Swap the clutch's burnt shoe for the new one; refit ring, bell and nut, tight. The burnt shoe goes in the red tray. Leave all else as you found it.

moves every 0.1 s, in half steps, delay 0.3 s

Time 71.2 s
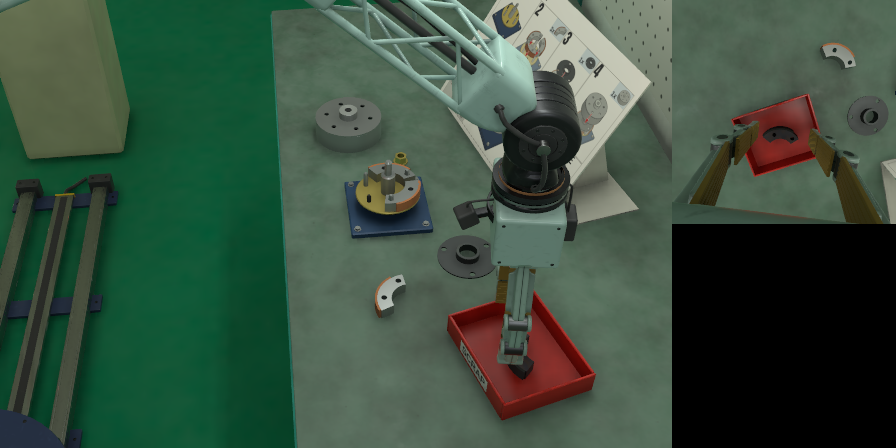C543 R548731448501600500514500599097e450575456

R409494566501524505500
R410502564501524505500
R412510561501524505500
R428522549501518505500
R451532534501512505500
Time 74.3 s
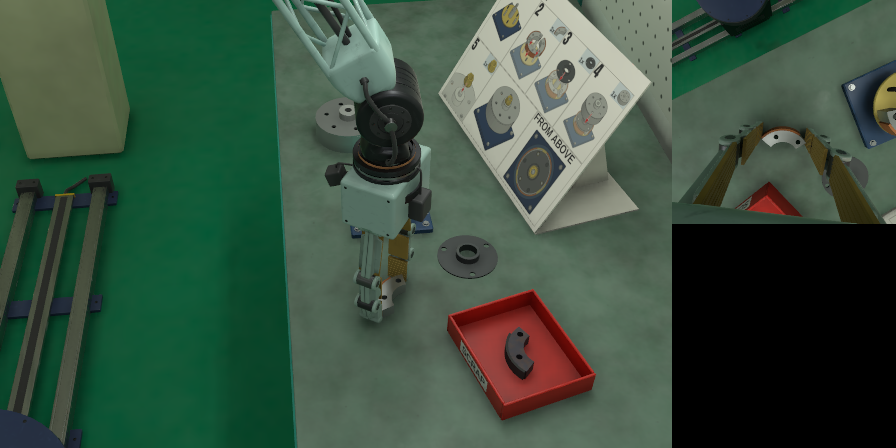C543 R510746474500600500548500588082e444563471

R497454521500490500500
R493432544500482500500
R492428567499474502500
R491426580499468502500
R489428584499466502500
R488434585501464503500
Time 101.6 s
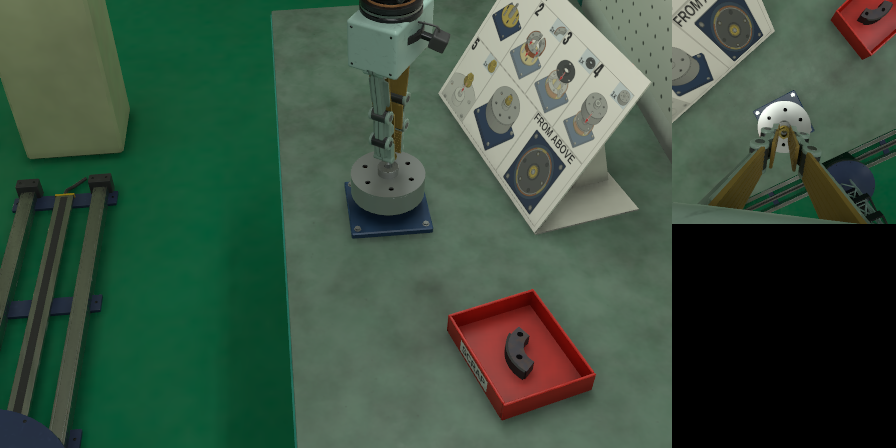C543 R514717524500600500449500414018e431552501

hold
R500504500500522500500
R500504500500546500500
R500504500500566500500
R500504500500576500500
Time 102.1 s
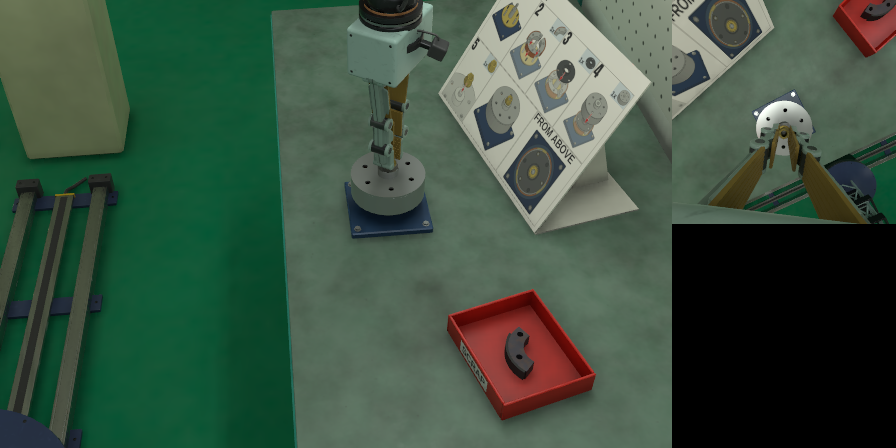C543 R514720524500600500448500415018e432553502

R500504500500582500500
R500504500502584501500
R500504500500584500500
R500504500500584500500
R500504500500584500500
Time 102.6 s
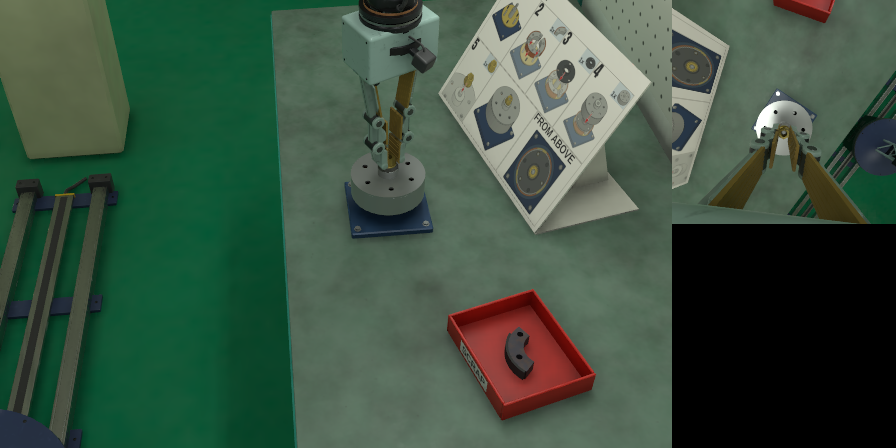C543 R514720524500600500410500457018e432553502

R501504498502584501500
R500504500500584500500
R498504499500584500500
R498504499500584500500
R498502499502584501500
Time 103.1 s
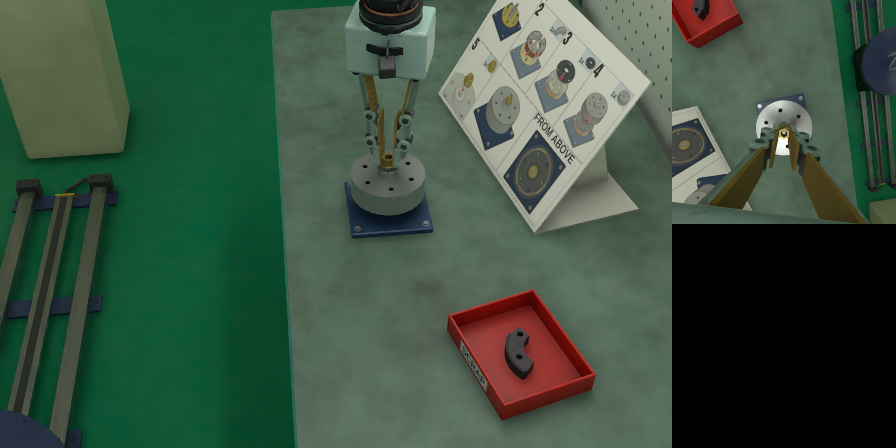C543 R514720524500600500408500540018e432553502

R498502499500584500500
R498502499500584500500
R498502499500584500500
R498502499502584501500
R498502499502584501500
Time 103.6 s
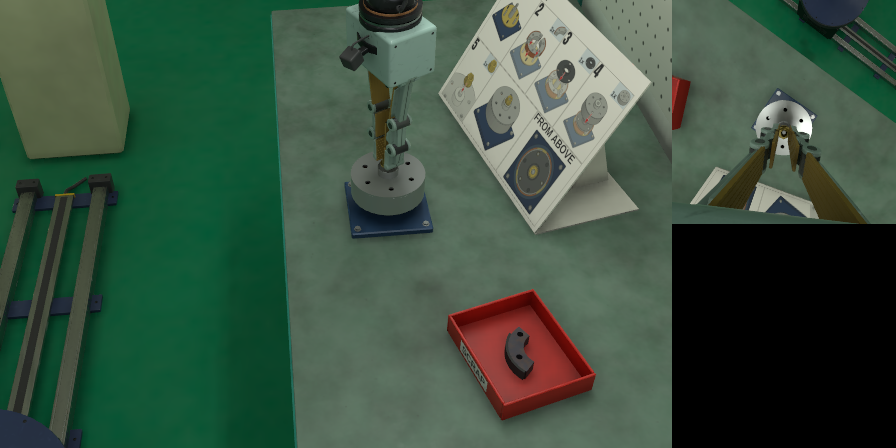C543 R514720524501600500462500593018e432553502

R498502499500584500500
R500502500499584502500
R500502500502584501500
R498502499502584501500
R498502499500584500500
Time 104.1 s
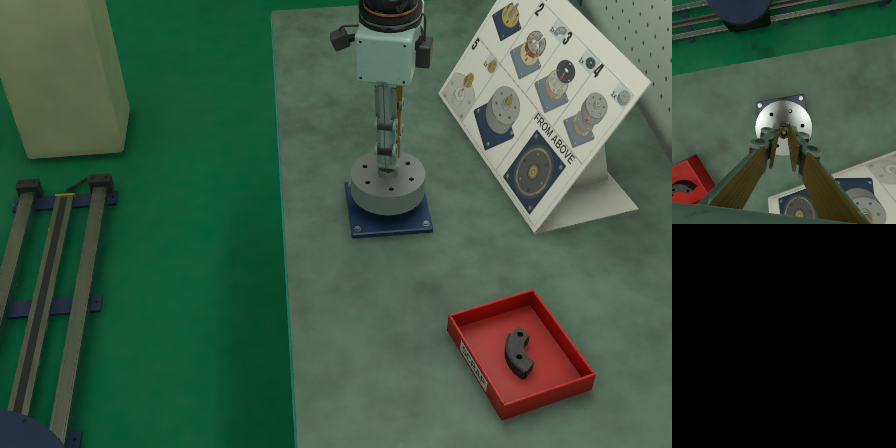C543 R514720524501600500538500593018e432553502

R500502500500584500500
R500502500500584500500
R500502500500584500500
R500502500500582500500
R500502500500584500500
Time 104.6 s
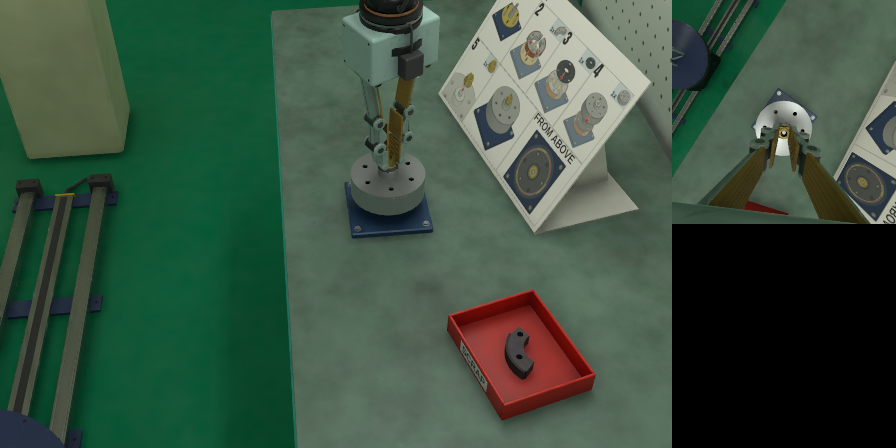C543 R514720524500600500592500539018e432553502

R500502500500582500500
R500502500500582500500
R500502500500584500500
R500502500500582500500
R500502500500574500500
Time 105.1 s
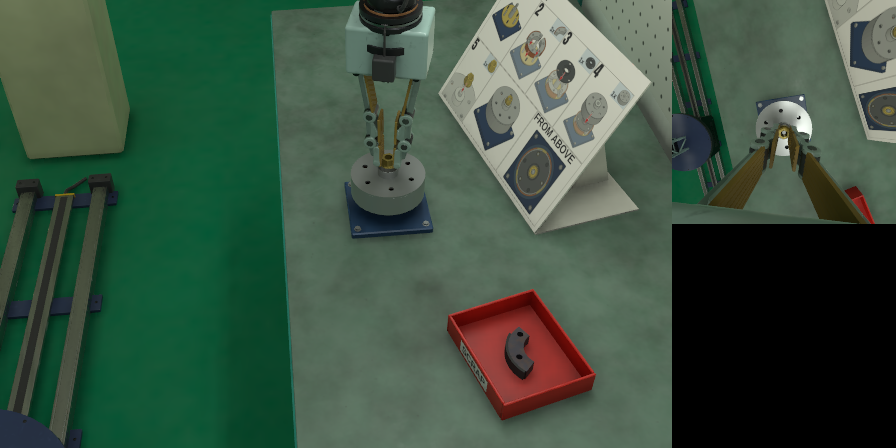C543 R514720524500600500593500464018e432553502

R500502500500560500500
R500502500500536500500
R500502500500514500500
hold
hold
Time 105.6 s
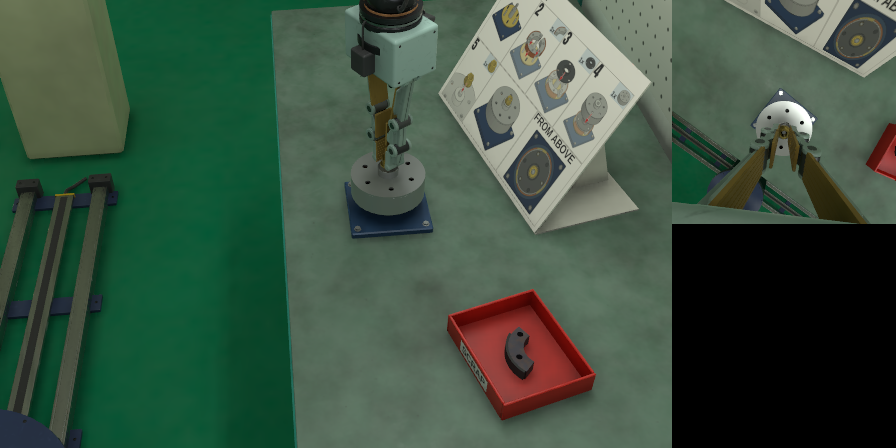C543 R514720524500600500554500416018e432553502

R500502500500500500513
hold
hold
hold
hold
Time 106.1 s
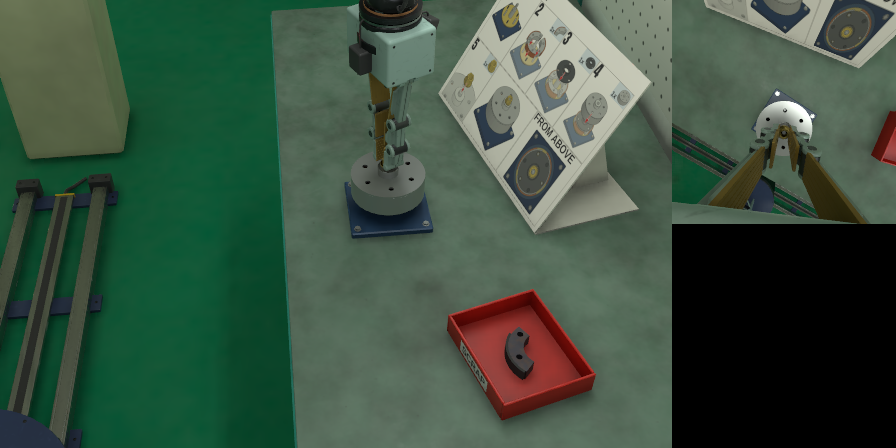C543 R514720524500600500549500413018e432553502

hold
R500500500500490500500
R500500500500470500500
R500500500500448500500
R500500500500430500500
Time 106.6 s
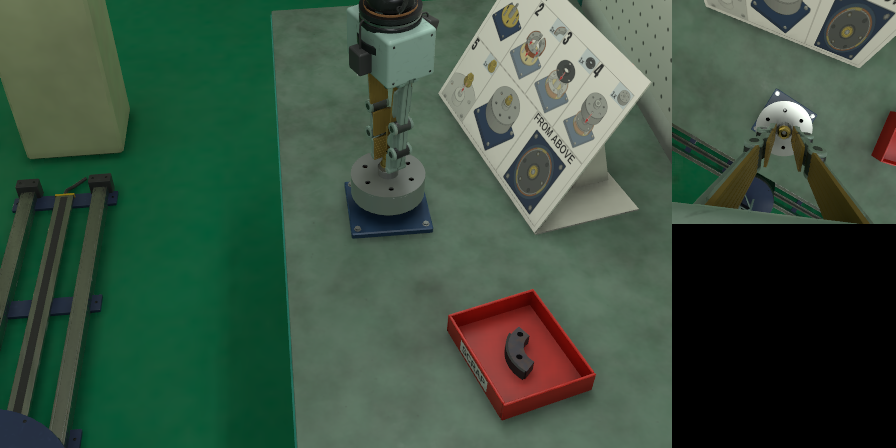C543 R514721524500600500549500413031e432554502

R500500500500422500500
R500500500500418500500
R500500500500416500500
R500500500500416500500
R500500500500418500500
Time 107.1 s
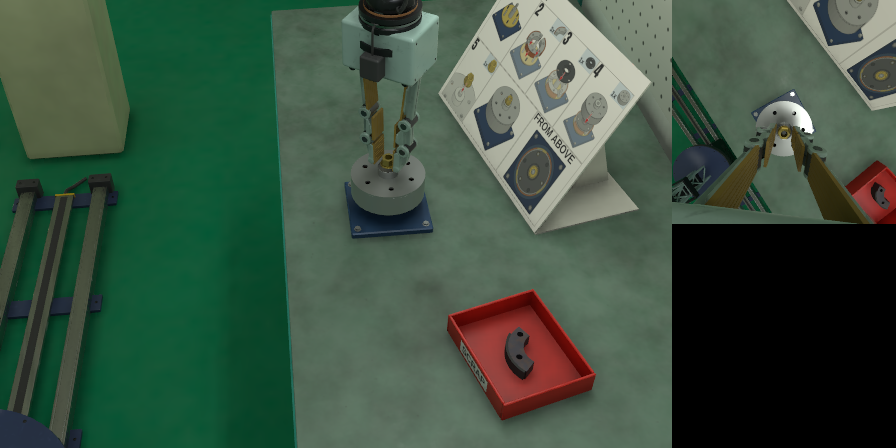C543 R514721524500600500588500453031e432553502

R500500500500418500500
R500500500500418500500
R500500500500418500500
R500500500500418500500
R500500500499418502500
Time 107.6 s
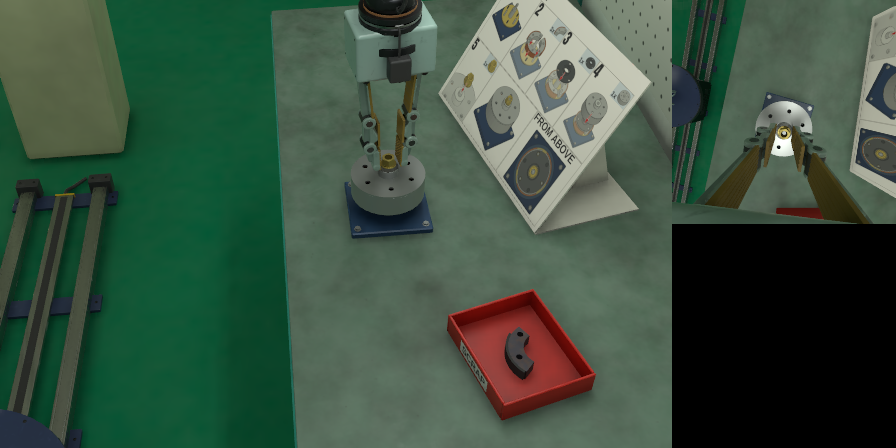C543 R514721524500600500593500536031e432553502

R500500500499416502500
R500500500500416500500
R500498500500418500500
R500498500500418500500
R502500501500418500500
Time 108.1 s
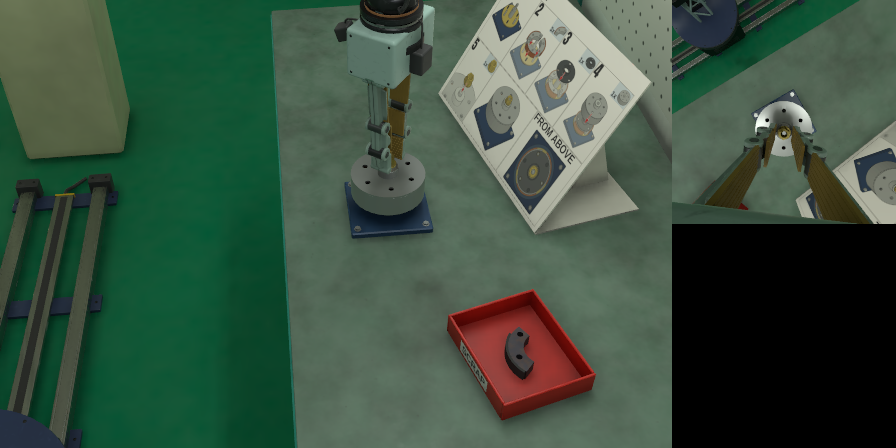C543 R514721524500600500548500588031e432554502

R500500500500418500500
R500500500500418500500
R500500500500418500500
R500500500500418500500
R500500500500416500500
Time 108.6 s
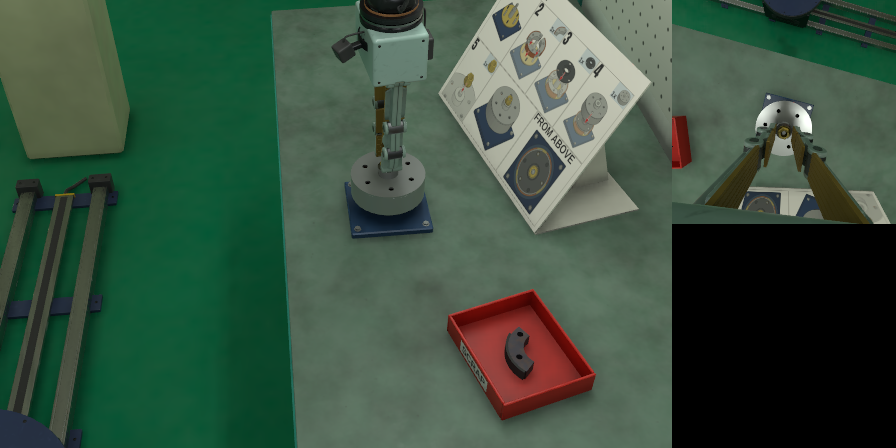C543 R514720524500600500466500594031e432554502

R500500500500416500500
R500500500500418500500
R500500500500418500500
R500500500500416500500
R500500500500416500500
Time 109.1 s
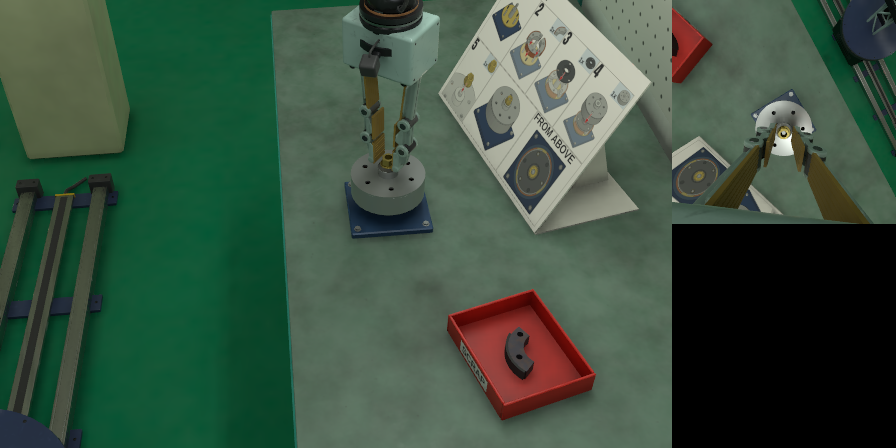C543 R514720524500600500410500544031e432554502

R500498500500418500500
R500498500500418500500
R500500500500418500500
R500502500500418500500
R500500500500420500500
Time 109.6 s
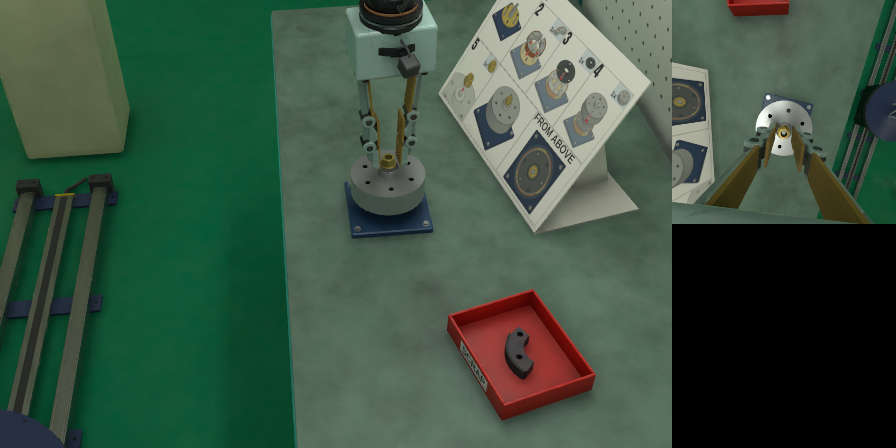C543 R514720524500600500405500468031e432553502

R500498500500430500500
R500500500500446500500
R500502500502470501500
hold
hold
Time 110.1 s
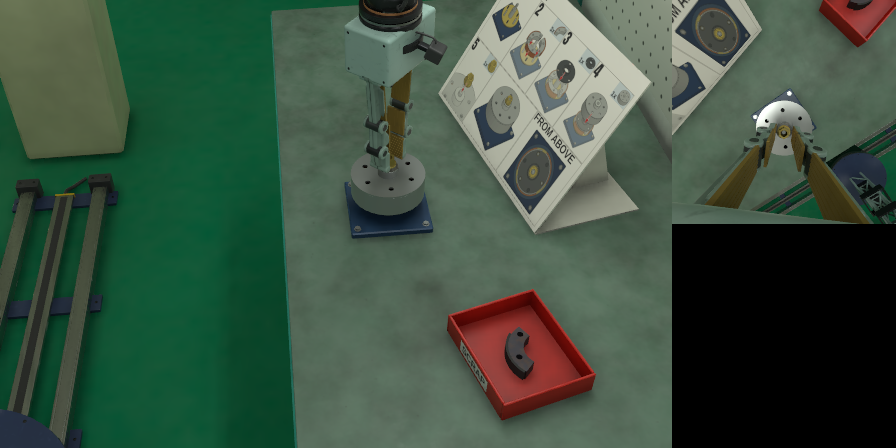C543 R514720524500600500446500416031e432553502

R500498500500502500469
hold
hold
hold
hold
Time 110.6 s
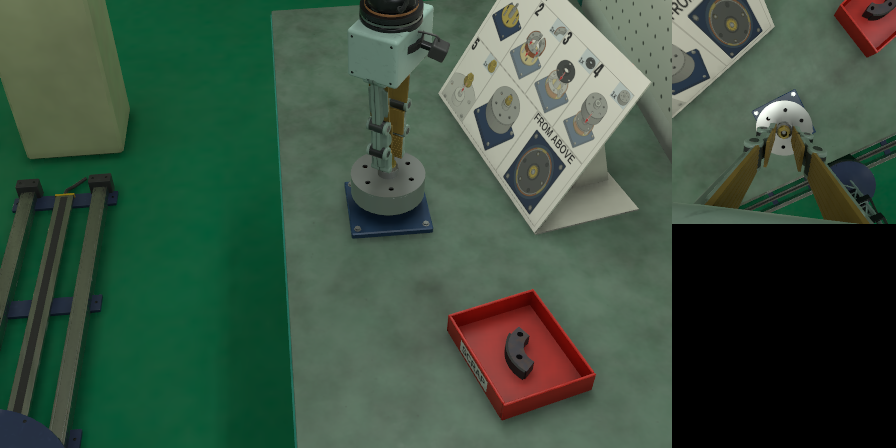C543 R514720524500600500449500414025e432553501

hold
R500500500500504500500
R500500500500524500500
R500500500500548500500
R500500500500566500500
R500500500500578500500
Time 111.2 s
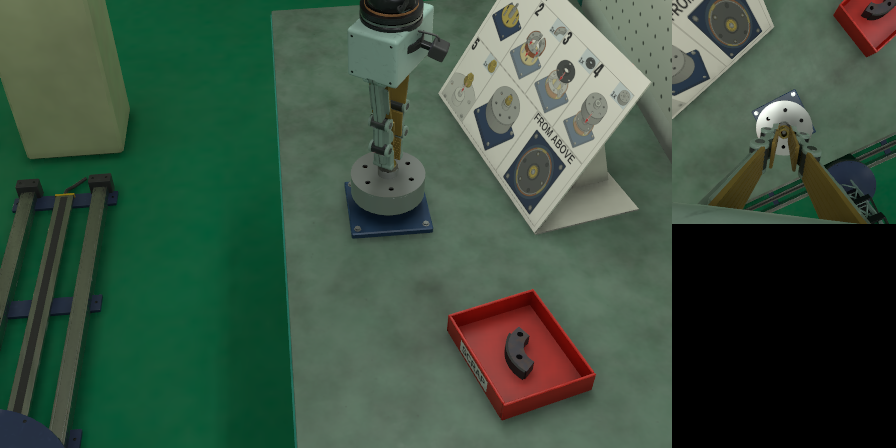C543 R514720524500600500446500416018e432553501

R500500500500582500500
R500500500500582500500
R500500500500582500500
R500500500500582500500
R500502500500582500500
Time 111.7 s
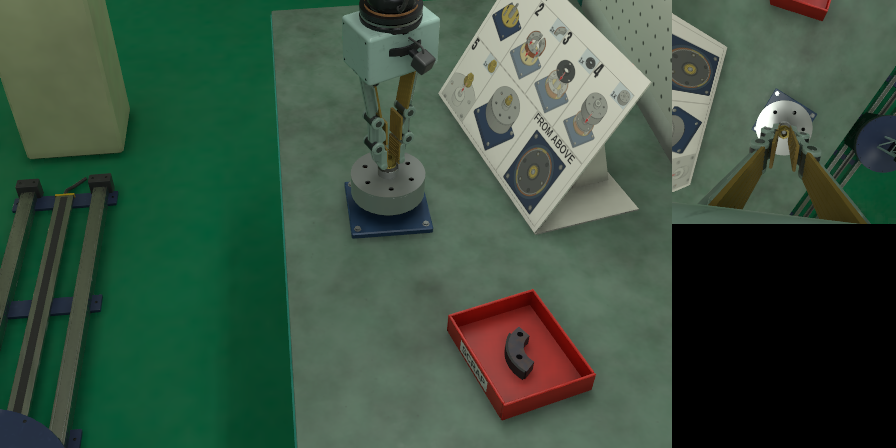C543 R514720524500600500408500460018e432553501

R500500500499584502500
R498500499500584500500
R498500499500582500500
R498500499500582500500
R498500499501582503500
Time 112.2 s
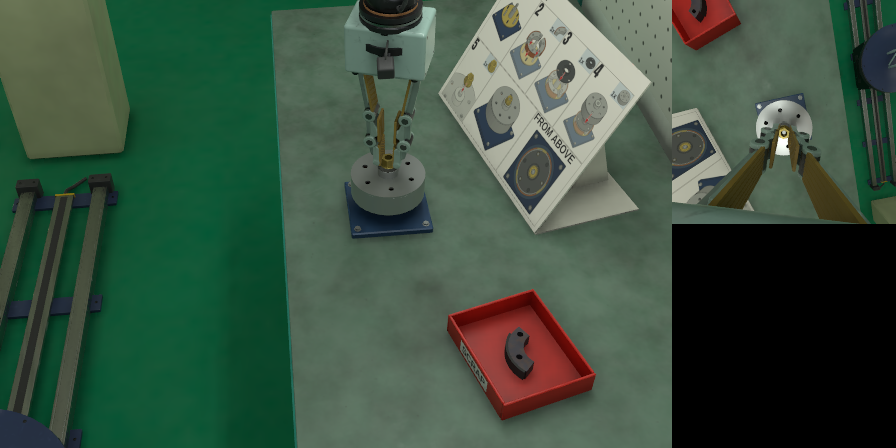C543 R514720524500600500409500542018e432553502

R498500499500584500500
R498500499500582500500
R498500499501582503500
R498500499502584501500
R498500499500584500500
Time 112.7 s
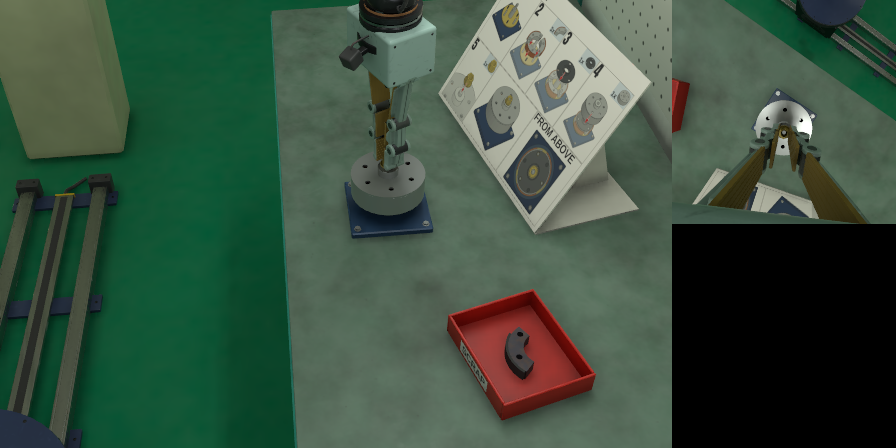C543 R514720524501600500458500591018e432553502

R498500499500582500500
R500500500501582503500
R500500500502584501500
R500502500500584500500
R498500499500582500500
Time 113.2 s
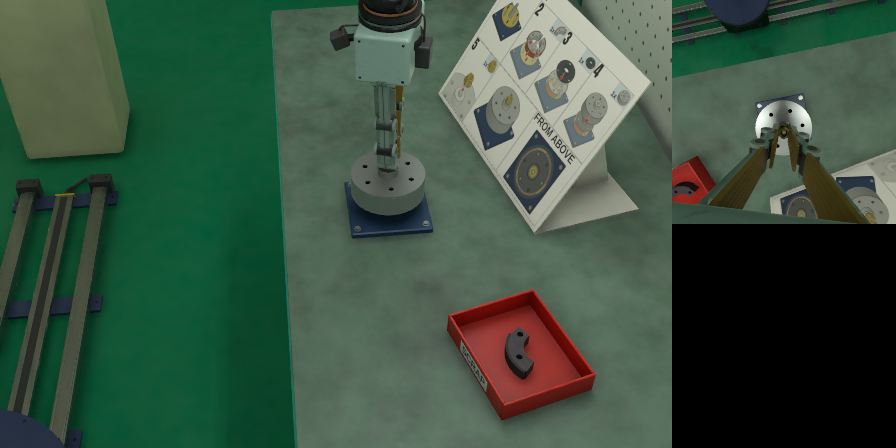C543 R514720524500600500540500592018e432553501

R500500500500582500500
R500500500500582500500
R499500502499584502500
R500500500500584500500
R500500500500582500500
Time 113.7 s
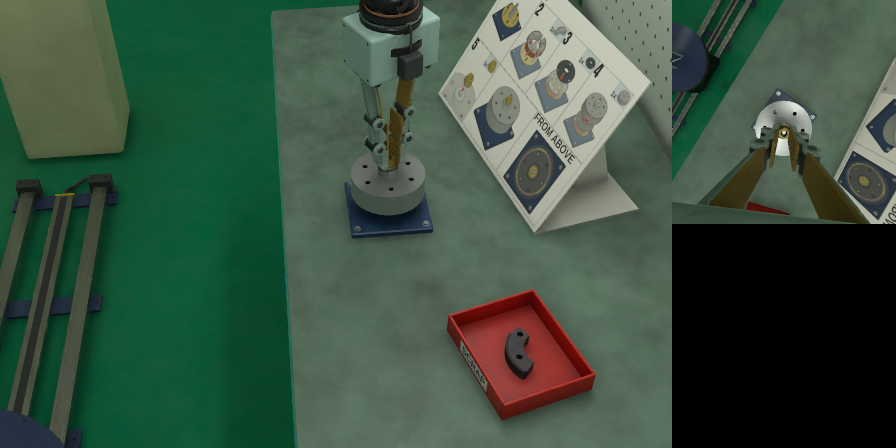C543 R514720524500600500593500538018e432553502

R500500500502582501500
R500500500500582500500
R500500500500584500500
R500500500500582500500
R500500500500572500500
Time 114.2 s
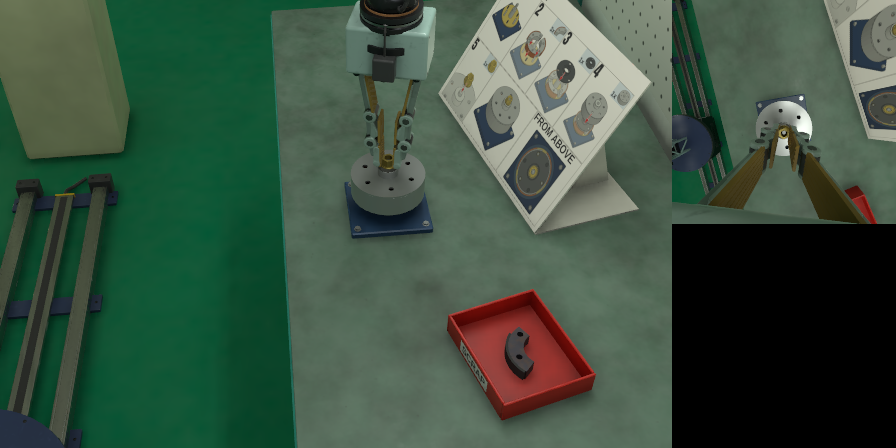C543 R514720524500600500593500462018e432554502

R500500500500558500500
R500500500500534500500
R500500500500512500500
R500500500500502500500
hold
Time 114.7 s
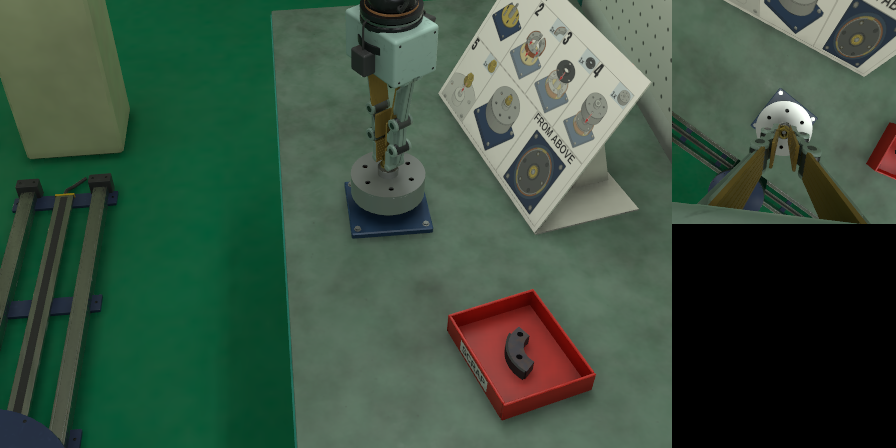C543 R514720524500600500551500414018e432554502

R500500500500500500513
hold
hold
hold
R500500500500498500500
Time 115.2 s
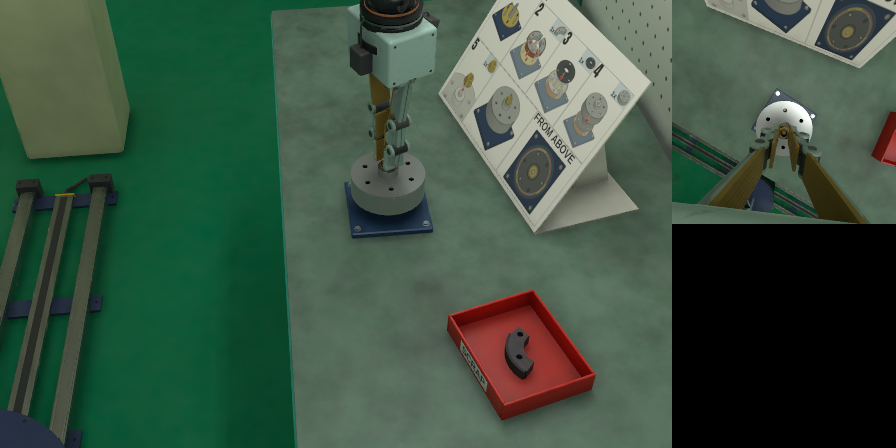C543 R514720524500600500549500413018e432554502

R500500500500480500500
R500500500500458500500
R500500500500436500500
R500500500500424500500
R500500500500418500500
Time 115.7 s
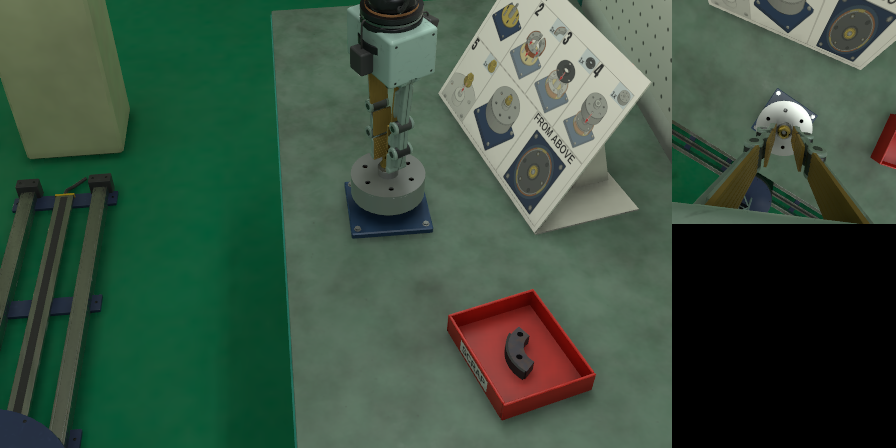C543 R514720524500600500558500418031e432554502

R500500500500416500500
R500500500500418500500
R500500500500418500500
R500500500500418500500
R500500500500418500500
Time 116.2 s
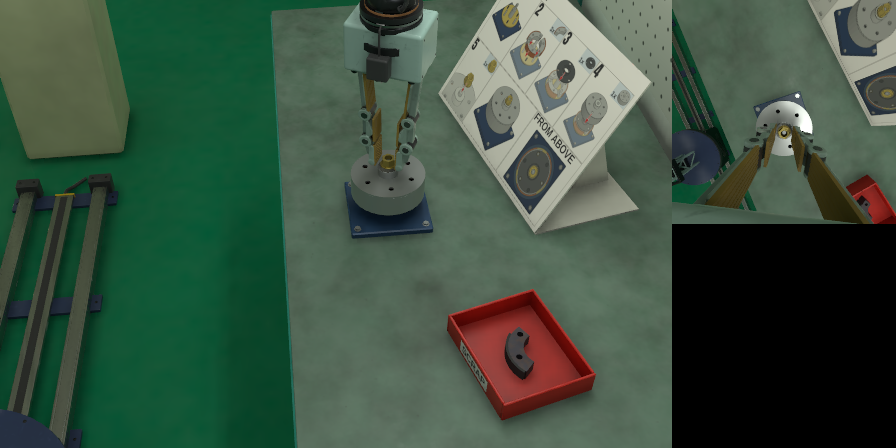C543 R514720524500600500597500477031e432554502

R500500500500418500500
R500500500500416500500
R500500500500418500500
R500500500500418500500
R500500500500418500500
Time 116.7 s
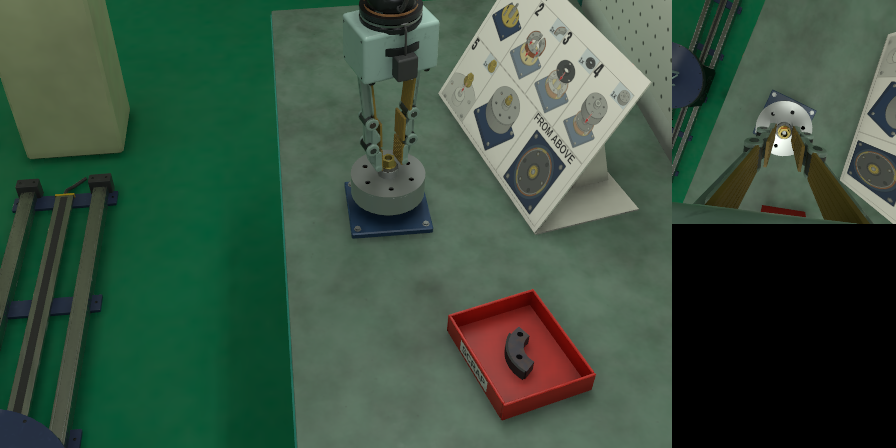C543 R514720524500600500586500552031e432553502

R500500500500418500500
R500500500500418500500
R500500500500416500500
R500500500500416500500
R500500500500418500500
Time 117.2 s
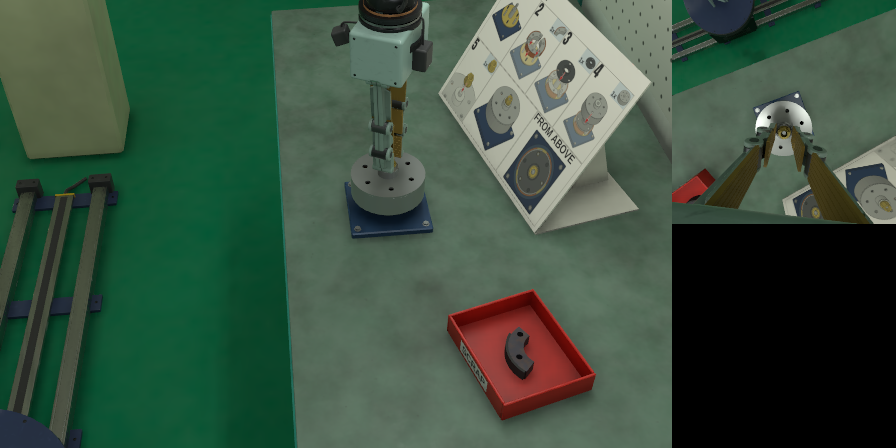C543 R514720524500600500533500594031e432553502

R500500500500418500500
R500500500500418500500
R500500500500418500500
R500500500500418500500
R500500500500416500500
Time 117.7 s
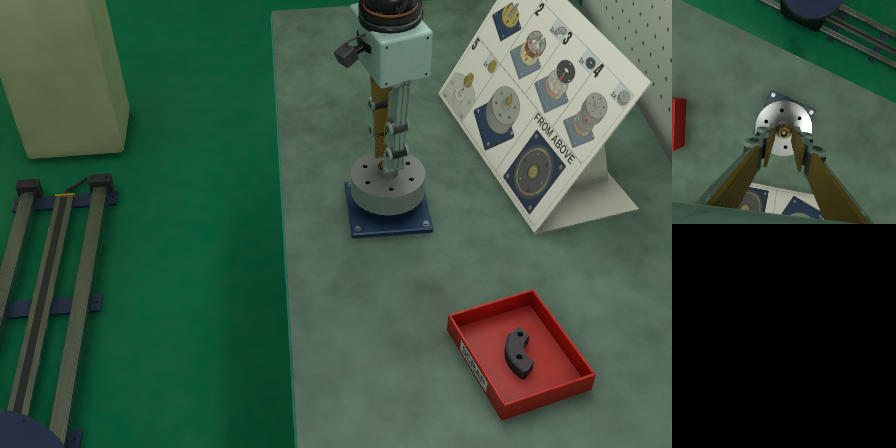C543 R514720524500600500457500590031e432553502

R500500500500416500500
R500500500500418500500
R500500500500418500500
R500500500500418500500
R500500500500418500500
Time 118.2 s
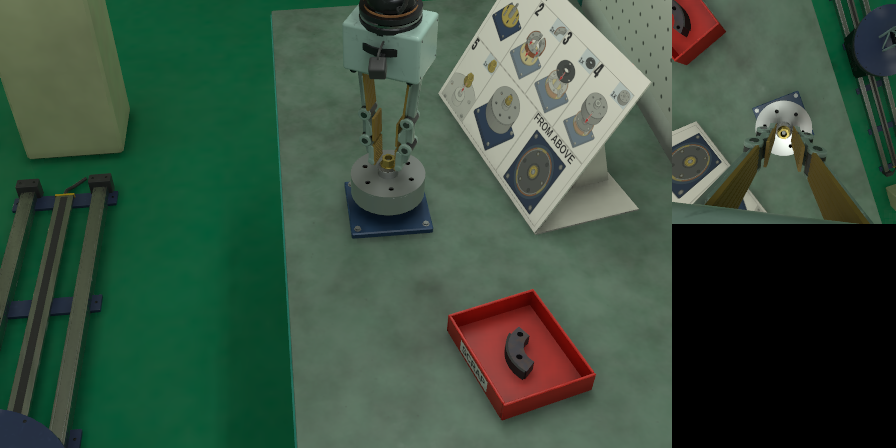C543 R514720524500600500404500527031e432553501

R500500500500416500500
R500500500500418500500
R500500500500418500500
R500500500500426500500
R500500500500438500500
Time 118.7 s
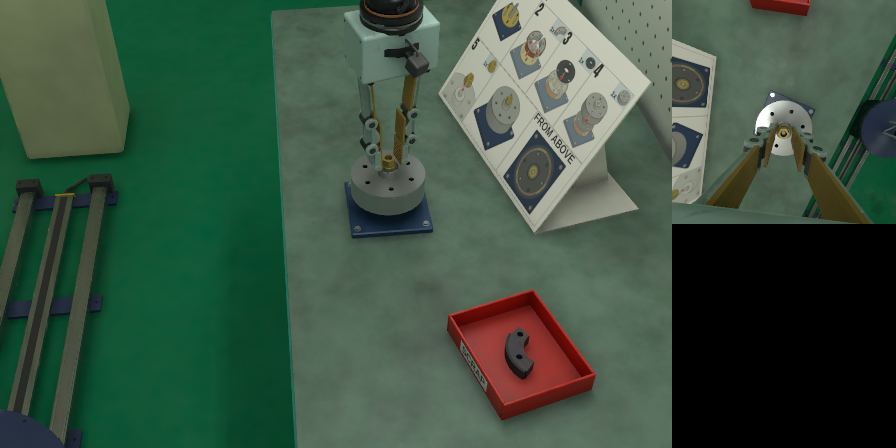C543 R514720524500600500412500452031e432554502

R500500500500460500500
hold
hold
R500500500501502498469
hold
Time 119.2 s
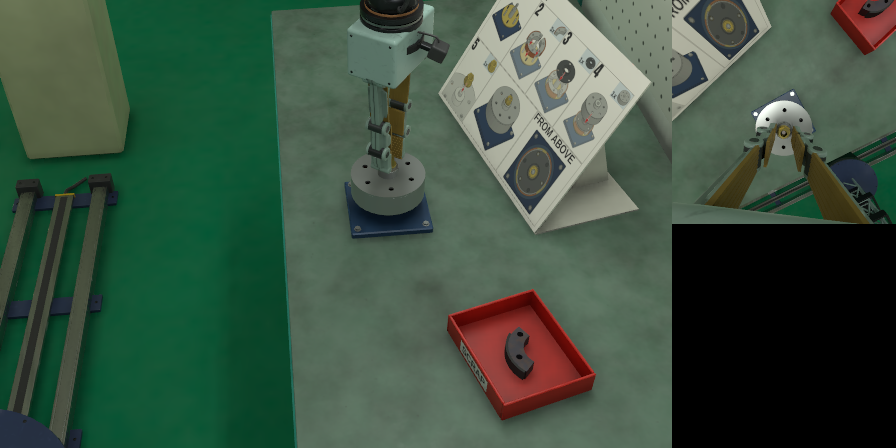C543 R514720524500600500449500414031e432554502

R500500500500500500500
hold
hold
hold
hold
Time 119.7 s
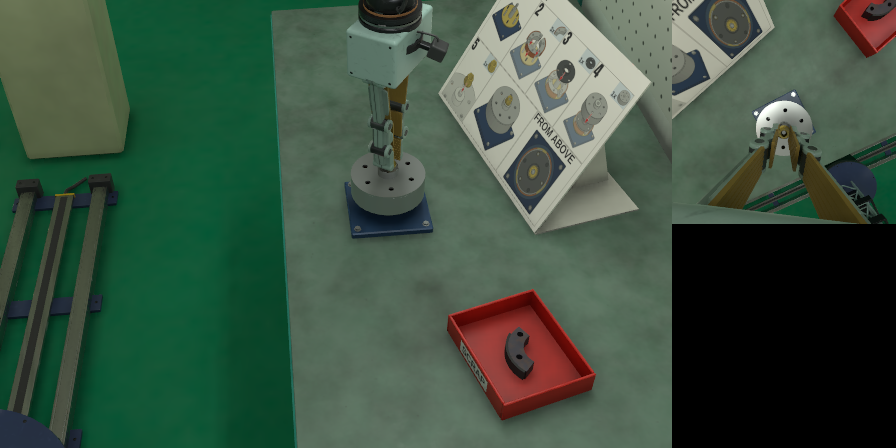C543 R514720524500600500449500414018e432553502

R500500500500516500500
R500500500500538500500
R500500500500560500500
R500500500500574500500
R500500500500580500500
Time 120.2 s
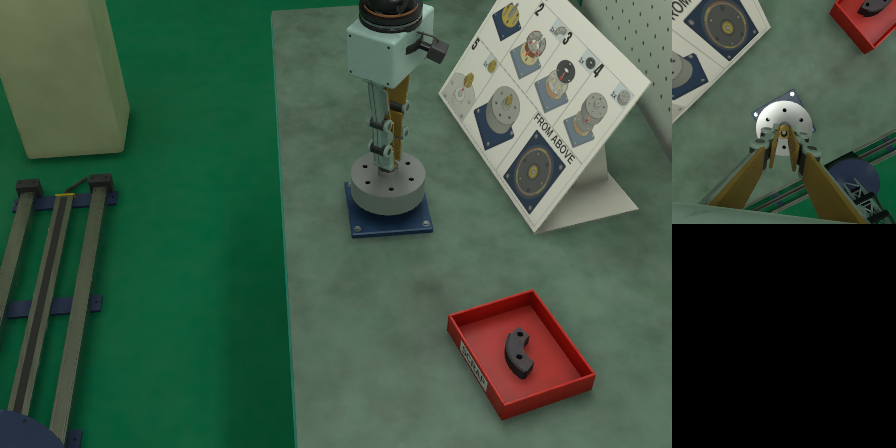C543 R514720524500600500438500421018e432553502

R500500500500582500500
R500500500500584500500
R500502500500584500500
R500502500500584500500
R500502500500582500500
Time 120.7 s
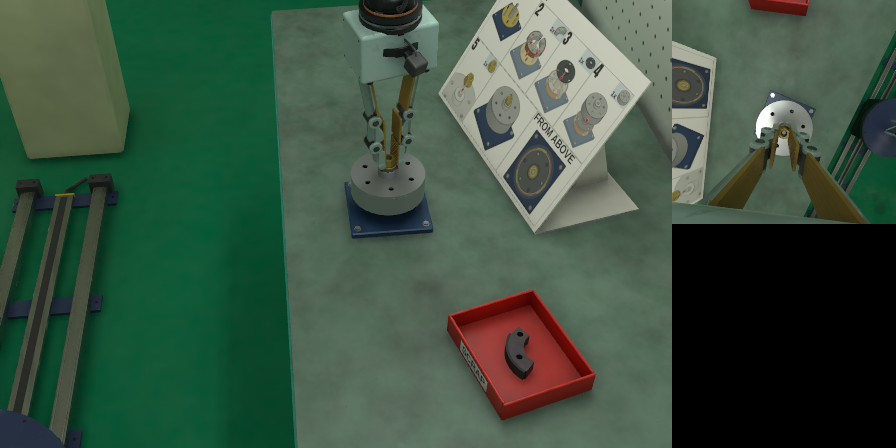C543 R514720524500600500401500483018e432553502

R500502500502582501500
R498502499500582500500
R498502499500584500500
R498500499500584500500
R498500499502582501500
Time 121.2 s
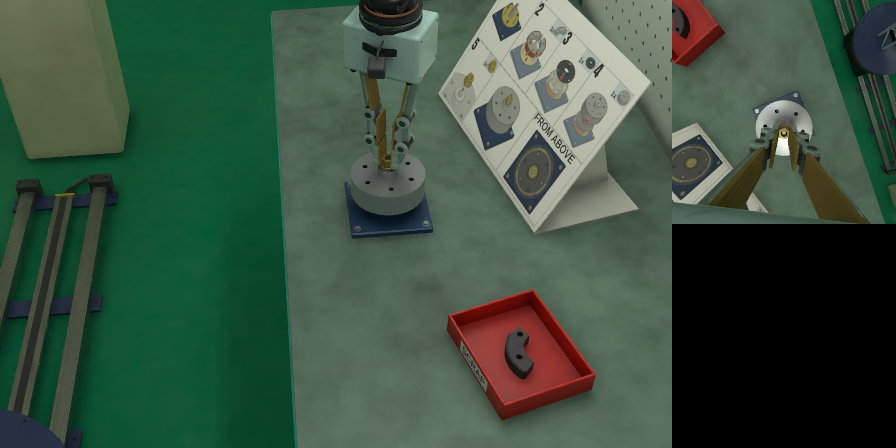C543 R514720524500600500418500557018e432553502

R498500499502582501500
R498500499501582503500
R498500499499584502500
R498500499500584500500
R498500499500582500500
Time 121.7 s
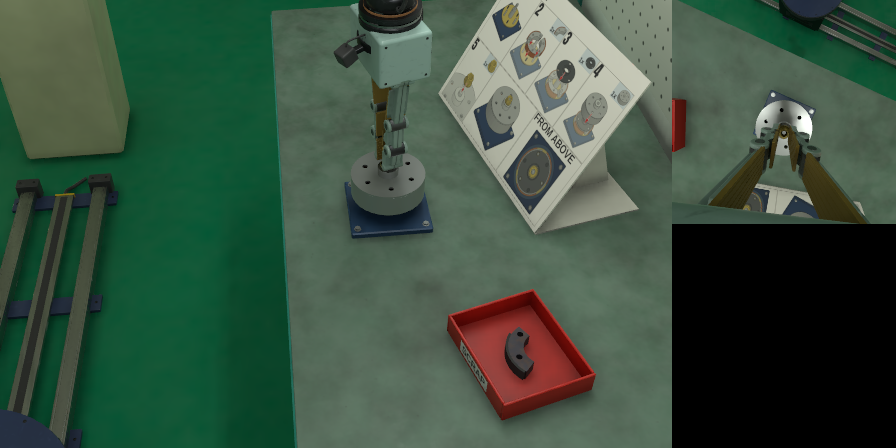C543 R514721524500600500481500598018e432553502

R498500499502582501500
R500500500501582503500
R500500500500584500500
R500500500500584500500
R500500500500582500500
